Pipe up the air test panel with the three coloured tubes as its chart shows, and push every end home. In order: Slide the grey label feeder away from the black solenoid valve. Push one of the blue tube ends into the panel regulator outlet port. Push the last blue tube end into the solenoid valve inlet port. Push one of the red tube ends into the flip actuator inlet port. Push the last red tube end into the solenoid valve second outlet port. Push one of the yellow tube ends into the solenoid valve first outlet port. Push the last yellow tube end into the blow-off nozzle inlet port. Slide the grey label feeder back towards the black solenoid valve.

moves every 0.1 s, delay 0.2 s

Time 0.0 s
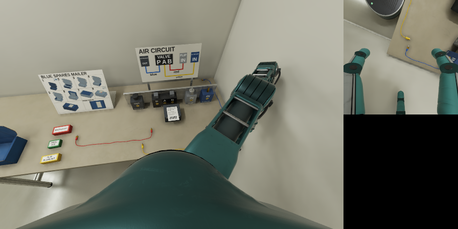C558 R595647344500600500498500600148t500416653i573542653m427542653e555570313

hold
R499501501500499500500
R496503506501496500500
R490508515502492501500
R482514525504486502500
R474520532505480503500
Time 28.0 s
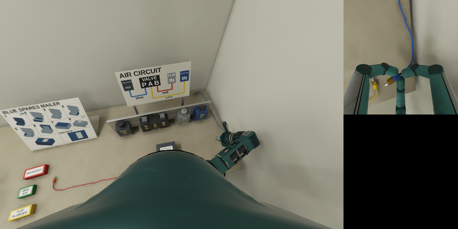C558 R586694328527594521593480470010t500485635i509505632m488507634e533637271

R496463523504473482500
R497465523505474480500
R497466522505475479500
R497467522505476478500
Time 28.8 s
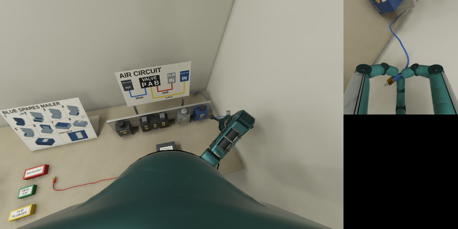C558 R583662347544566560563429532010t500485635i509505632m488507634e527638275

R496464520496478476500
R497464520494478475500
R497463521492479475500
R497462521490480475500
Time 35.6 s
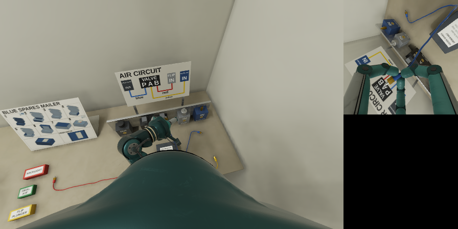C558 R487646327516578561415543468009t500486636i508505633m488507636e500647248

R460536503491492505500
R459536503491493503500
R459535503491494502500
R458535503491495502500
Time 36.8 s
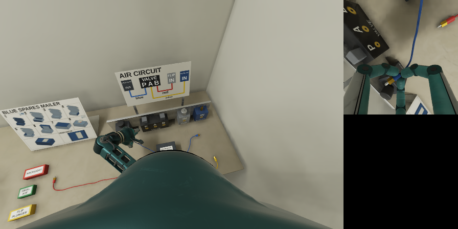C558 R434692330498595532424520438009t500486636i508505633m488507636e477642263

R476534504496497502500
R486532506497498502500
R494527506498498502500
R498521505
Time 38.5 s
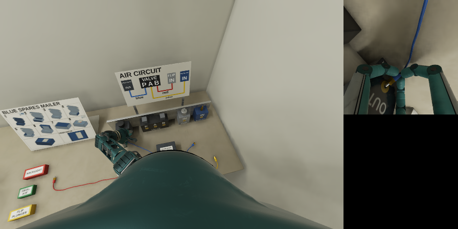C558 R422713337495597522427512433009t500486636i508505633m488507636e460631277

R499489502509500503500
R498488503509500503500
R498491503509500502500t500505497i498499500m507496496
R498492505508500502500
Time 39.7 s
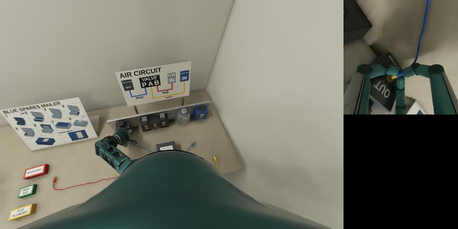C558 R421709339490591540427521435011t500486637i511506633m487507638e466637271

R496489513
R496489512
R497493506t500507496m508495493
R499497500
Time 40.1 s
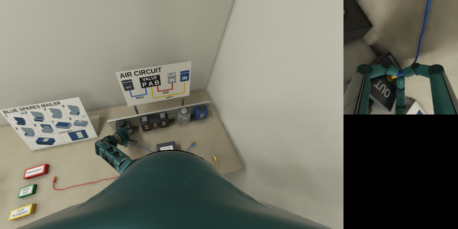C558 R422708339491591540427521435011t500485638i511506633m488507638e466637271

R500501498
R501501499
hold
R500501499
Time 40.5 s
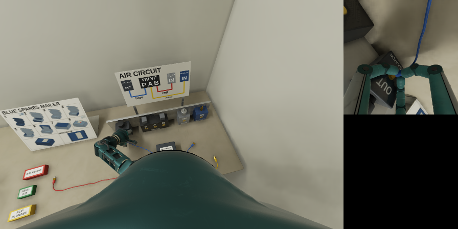C558 R421708337489590542426521436011t500485638i509505633m487508639e466637268

hold
R500500501501500500500
R499501504503500500500
R499501507505500501500
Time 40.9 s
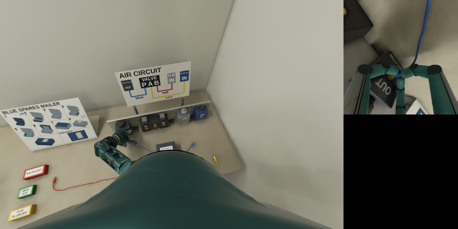C558 R421708338489590542426521436010t500485638i508505632m487507638e466637268

R498499510504500501500
R498498513502500501500
R496497513
R495495512
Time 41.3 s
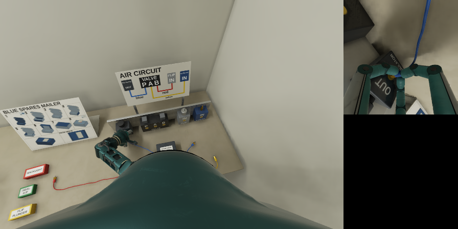C558 R421708340489588546426524437010t500485638i509505632m487507638e466637270

R497494512
R498493512
R497492511
R495492510
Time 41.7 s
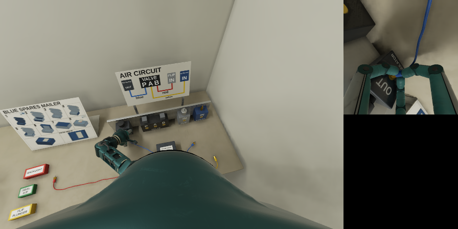C558 R421708340489589545427524436011t500486638i510506632m487508638e466637270

R496491511
R498491511
R498491511t500508494i496497500m510494492
R497491511
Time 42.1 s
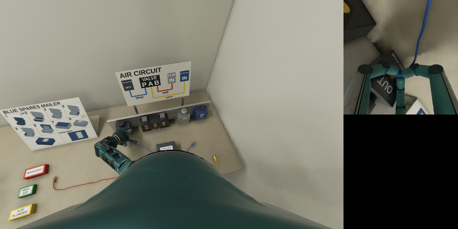C558 R421707340489589545427523436011t500485639i510506632m487508639e466637269

R497493511
R497495510
R499498505
R500500499
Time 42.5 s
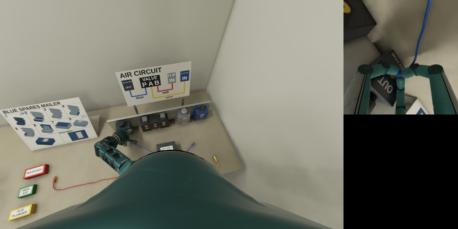C558 R421707340489589545426524437011t500485639i510506632m487508639e466637270

R500501498
hold
hold
R500499500i497498500
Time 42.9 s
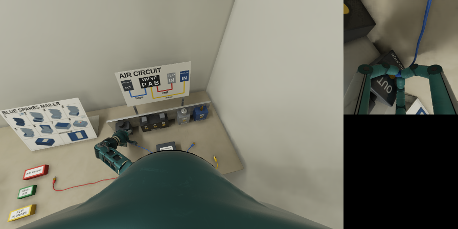C558 R421707338489588546426524437010t500485639i509505632m487508639e467638267

R500497500t500505495i500500502m506496494
R500492498t500498497i506503503m500500496
R501484495500500500500t500494499i510506505m495503498
R504475489498500500500t500493499i510506504
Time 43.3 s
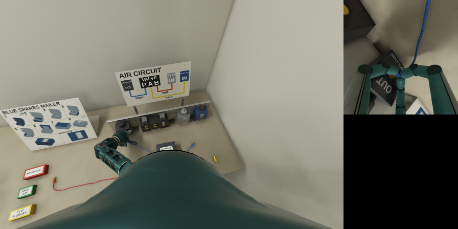C558 R421707338489588546426524437010t500485639i508505632m487508639e468639267

R509469484496501499500
R518465486495504500500i503502500
R529466490494507500500i501500500
R544476494493509500500
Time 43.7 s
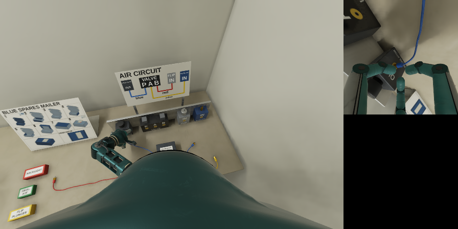C558 R424695333490589543425522437025t500479636i518511637m482510637e474642263

R554487496491510501500
R560494497490512502500
R561498497490513502500
R561500497491514502500
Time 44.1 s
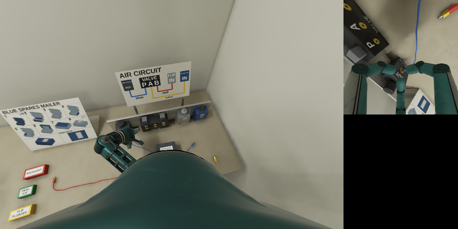C558 R444686330493594534417513446026t500478636i519511636m482510637e485645260

R560500498491515502500
R559500498492516502500
R559500498493516502500
R560500498493516501500
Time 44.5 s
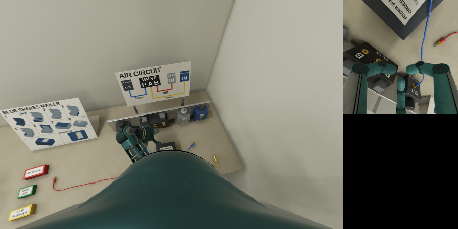C558 R470686329495598521407503464026t500478636i519511636m482510637e494647257

R560500497493516500500
R560500497493516499500
R560500498494516499500
R559502499495516499500
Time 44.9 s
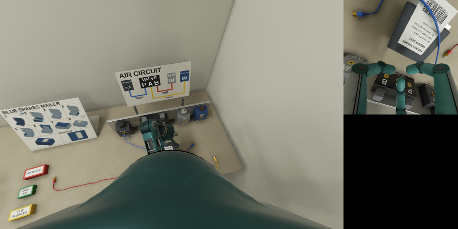C558 R500686327497599511401498490026t500479636i519511636m482510637e498647257

R558505499496515498500
R554514499496513497500
R548522498496510498500
R537524499496507498500
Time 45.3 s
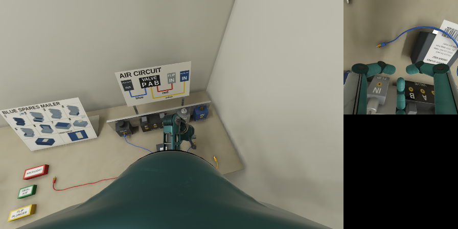C558 R522688326498600505401498510026t500479636i519511636m482510637e502646262

R525521500498504499500
R512512500499502499500
hold
R500500501
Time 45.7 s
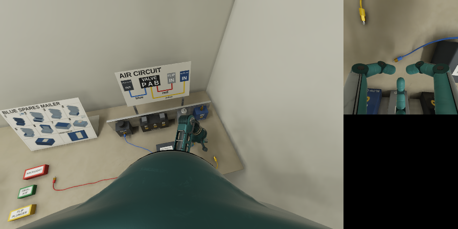C558 R536697325499600500402499519026t500478636i519511636m482510637e504645265

hold
hold
R500500500
R499502500
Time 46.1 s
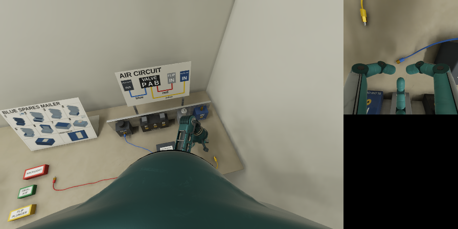C558 R537697326500600500402500520026t500478636i519511636m482510637e504645265

R498510500502501498500
R496521500503501497500
R494532500504501497500
R494538501504501497500
R495535500504501497500
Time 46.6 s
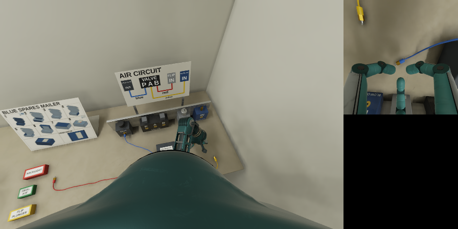C558 R535706326504600504402503521026t500478636i519511636m482510637e503646263

R497528501503501497500
R499519500
R500512500
hold
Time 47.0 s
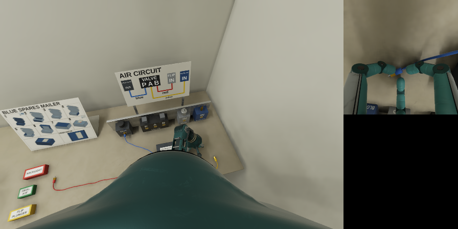C558 R534718326507599507403505522026t500478636i519511636m482510637e503646263

R501506501
Ri502501505
hold
Rt500502500i504502505m502499499
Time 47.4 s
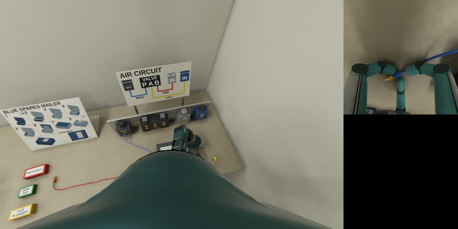C558 R534719327507600507403505522025t500478636i517510633m482510637e503646264

Rt500505500i504502504m505497500
Rt500505500
R501506501t500504500m504497500
Rt500504500m505497500
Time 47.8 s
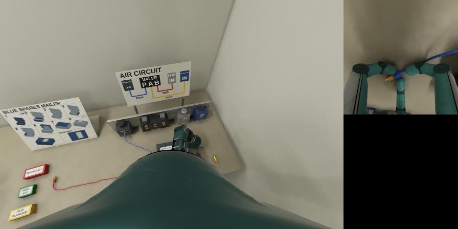C558 R534719327507600507403505522022t500482636i518510633m484509637e503646264

Rt500499500i504502504m502499500
Rt500501499i501500503m503498498
Rt500503497i497499501m506497496
Rt500506496i495497500m508496494
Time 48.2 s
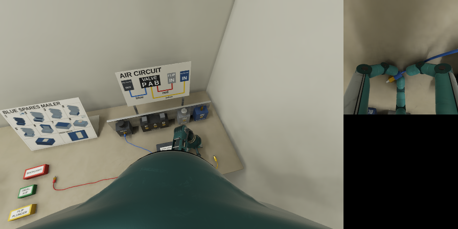C558 R534719327507599507403505522019t500483637i519511633m487507637e503646264

Rt500505497m507496495
Ri496498501
hold
hold
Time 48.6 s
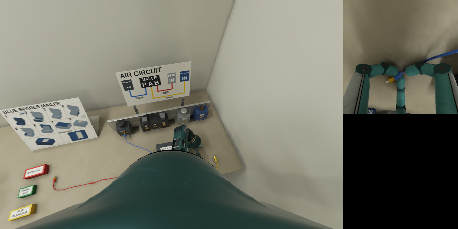C558 R534719327507600507403505522016t500484636i518510632m489506636e503646264

R501498501
R500490501501498500500
R500480502500495500500
R500469503501491499500
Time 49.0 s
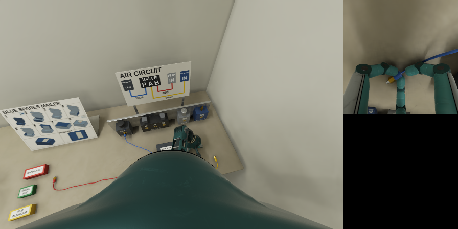C558 R533717326506600508402505521014t500484636i515509633m489506636e503646262

R500462505501487498500
R500457508502484497500
R500455511503483497500
R500456511503483497500
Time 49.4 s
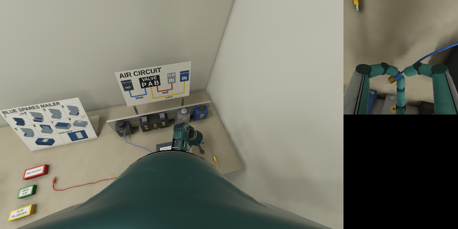C558 R534701329508599511400507503014t500484636i515508633m489506636e502647258

R501457514505485496500
R502458517507487496500
R502458519508490496500
R503459521509493496500
